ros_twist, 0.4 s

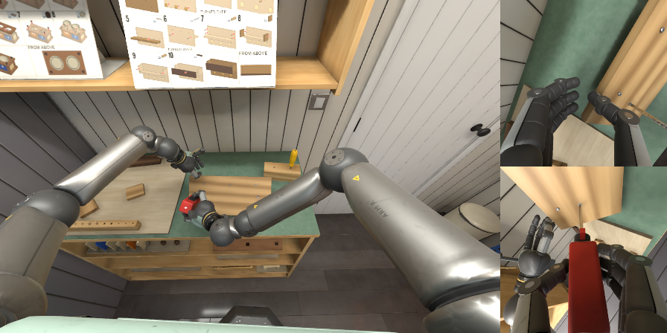R 497 238 1037, 65 64 -41, -69 28 -67, 35, tips 0 -26 144, 23 28 146, 0 26 146, -23 25 146. L 684 268 1013, 38 -20 -90, -87 -42 -27, 13, tips 0 16 145, 23 -15 146, 0 -15 146, -23 -15 146. Base. Head 2 47. Camera 131 4 1643, 68 3 -73, 4 -100 0

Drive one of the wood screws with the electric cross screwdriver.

right_twist: {linear: {x: 0.000, y: 0.000, z: 0.000}, angular: {x: 0.00, y: 0.00, z: 0.00}}
right_gripper: {position: 0.020}
right_thumb: {thumb_x: 0.000, thumb_y: 0.000, thumb_z: 0.000}
right_index: {index_x: 0.000, index_y: 0.000, index_z: 0.000}
right_middle: {middle_x: 0.000, middle_y: 0.000, middle_z: 0.000}
right_ring: {ring_x: 0.000, ring_y: 0.000, ring_z: 0.000}
left_twist: {linear: {x: 0.000, y: 0.000, z: 0.000}, angular: {x: 0.00, y: 0.00, z: 0.00}}
left_gripper: {position: 0.027}
left_thumb: {thumb_x: 0.000, thumb_y: 0.000, thumb_z: 0.000}
left_index: {index_x: 0.000, index_y: 0.000, index_z: 0.000}
left_middle: {middle_x: 0.000, middle_y: 0.000, middle_z: 0.000}
left_ring: {ring_x: 0.000, ring_y: 0.000, ring_z: 0.000}
cmd_vel: {linear: {x: 0.000, y: 0.000}, angular: {z: 0.000}}
head: {pan: 0.00, tilt: 0.00}
